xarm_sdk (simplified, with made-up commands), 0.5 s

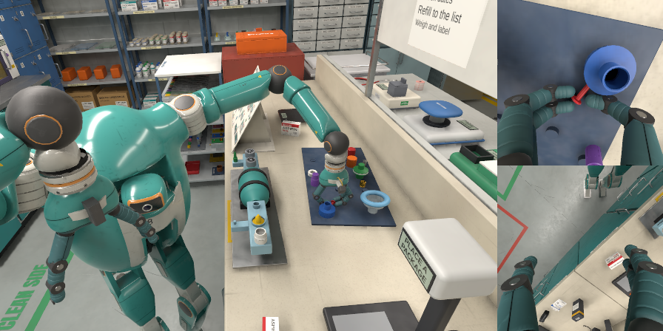R 383 -214 325, 0 0 -100, 0 100 0, 126, tips 0 -75 146, 12 74 147, -12 74 147. L 430 466 8, 3 3 -100, -72 -69 -4, 13, tips 0 16 129, 12 -15 131, -12 -15 130. Base. Camera 770 -303 694, -57 62 -54, 75 65 -5
right.set_servo_cartesian([383.3, -214.0, 325.4, -179.9, -0.1, 180.0])
right.set_gripper_position(850)
right.move_thumb(0.0, -74.9, 145.6)
right.move_index(11.5, 73.6, 146.7)
right.move_middle(-11.5, 73.6, 146.7)
left.set_servo_cartesian([430.1, 465.8, 7.5, -177.7, 0.2, -46.1])
left.set_gripper_position(89)
left.move_thumb(0.0, 15.6, 129.2)
left.move_index(11.5, -14.6, 130.7)
left.move_middle(-11.5, -14.9, 130.3)
base.move(0.0, 0.0, 0.0)

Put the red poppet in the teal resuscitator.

right.set_servo_cartesian([383.6, -213.8, 325.1, -179.9, -0.2, 180.0])
left.set_gripper_position(23)
left.move_thumb(0.0, 10.6, 129.3)
left.move_index(11.5, -9.6, 130.7)
left.move_middle(-11.5, -9.9, 130.3)
base.move(0.0, 0.1, 0.0)
